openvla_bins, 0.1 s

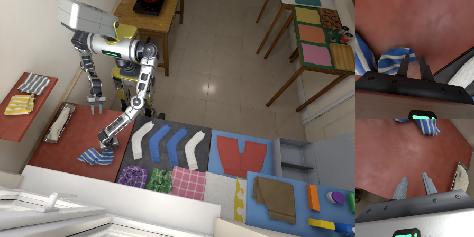R -579 -45 1233, -17 89 42, -75 15 -64, 39. L -447 204 1207, -6 45 89, 95 -24 19, 27. Base. Camera 1980, 2 -44 -90

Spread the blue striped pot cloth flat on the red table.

128 128 128 128 128 128 92 128 128 128 128 128 128 54 128 128 128
